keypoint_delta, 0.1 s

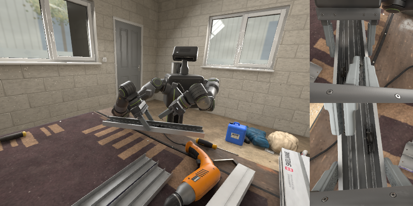R -11 315 652, 56 82 -10, -19 0 -98, 76. L 44 267 658, -72 65 24, 31 0 95, 6. Camera 1236, 1 29 96, 100 -4 0

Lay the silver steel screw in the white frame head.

R500499500498500490502500510 L498500500498499494502499506
